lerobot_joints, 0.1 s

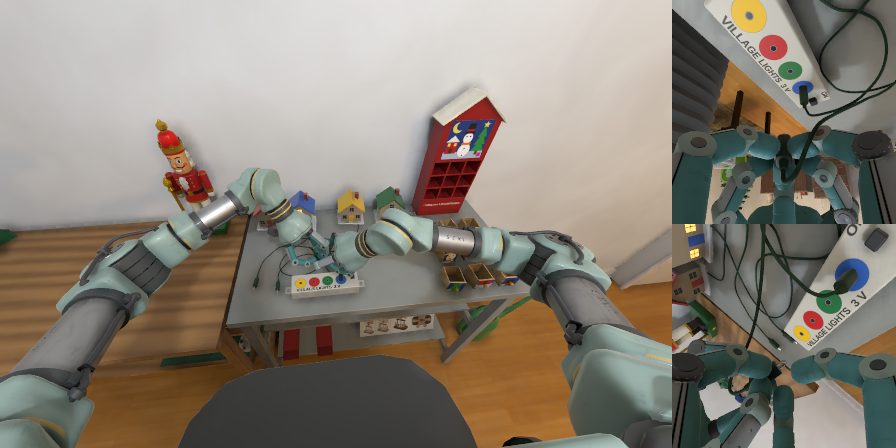R joints 64 39 -77 120 -141 67 63, 488 -25 140, 33 57 -75, -94 12 -33, 21, tips 0 -20 133, 13 7 129, -17 10 133. L joints 69 20 -68 79 -113 102 22, 498 -9 145, -28 -50 -82, 96 -9 -27, 8, tips 0 12 132, 11 -6 132, -10 -6 132. Torso joints 419. Base. Camera 109 -10 639, 72 -8 -69, -11 -99 0
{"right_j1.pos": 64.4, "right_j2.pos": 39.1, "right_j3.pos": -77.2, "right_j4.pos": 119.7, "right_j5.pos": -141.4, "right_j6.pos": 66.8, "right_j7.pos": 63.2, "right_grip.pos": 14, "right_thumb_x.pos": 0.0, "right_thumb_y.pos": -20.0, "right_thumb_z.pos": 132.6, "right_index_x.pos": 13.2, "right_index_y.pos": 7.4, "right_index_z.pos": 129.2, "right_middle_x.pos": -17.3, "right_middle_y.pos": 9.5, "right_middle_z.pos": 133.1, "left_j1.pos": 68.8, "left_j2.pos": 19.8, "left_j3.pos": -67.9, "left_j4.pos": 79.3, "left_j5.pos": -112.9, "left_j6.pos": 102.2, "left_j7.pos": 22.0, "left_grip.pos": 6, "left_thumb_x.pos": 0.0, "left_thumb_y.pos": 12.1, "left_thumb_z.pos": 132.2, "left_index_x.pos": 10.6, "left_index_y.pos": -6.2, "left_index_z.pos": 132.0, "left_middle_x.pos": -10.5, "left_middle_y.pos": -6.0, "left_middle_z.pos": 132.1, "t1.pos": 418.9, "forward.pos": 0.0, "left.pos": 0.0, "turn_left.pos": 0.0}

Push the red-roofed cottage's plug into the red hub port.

{"right_j1.pos": 66.4, "right_j2.pos": 44.5, "right_j3.pos": -76.2, "right_j4.pos": 120.8, "right_j5.pos": -131.8, "right_j6.pos": 65.8, "right_j7.pos": 55.8, "right_grip.pos": 16, "right_thumb_x.pos": 0.0, "right_thumb_y.pos": -19.4, "right_thumb_z.pos": 132.7, "right_index_x.pos": 15.5, "right_index_y.pos": 9.0, "right_index_z.pos": 131.7, "right_middle_x.pos": -17.9, "right_middle_y.pos": 9.8, "right_middle_z.pos": 133.1, "left_j1.pos": 69.3, "left_j2.pos": 19.6, "left_j3.pos": -68.9, "left_j4.pos": 80.1, "left_j5.pos": -114.4, "left_j6.pos": 102.2, "left_j7.pos": 23.4, "left_grip.pos": 0, "left_thumb_x.pos": 0.0, "left_thumb_y.pos": 5.1, "left_thumb_z.pos": 128.0, "left_index_x.pos": 1.6, "left_index_y.pos": -1.2, "left_index_z.pos": 125.9, "left_middle_x.pos": -1.5, "left_middle_y.pos": -1.0, "left_middle_z.pos": 126.1, "t1.pos": 418.9, "forward.pos": 0.1, "left.pos": 0.1, "turn_left.pos": 0.0}
